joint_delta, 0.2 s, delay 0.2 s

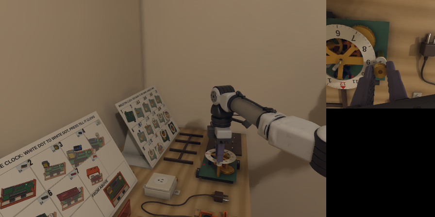R joints -58 81 85 103 -82 -97 -70, 739 62 902, 0 0 -100, -44 90 1, 18. Torso joints 666. Base. Camera 570 791 1305, 45 -84 -29, -88 -47 -2

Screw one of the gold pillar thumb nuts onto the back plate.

R498492505498505505503492
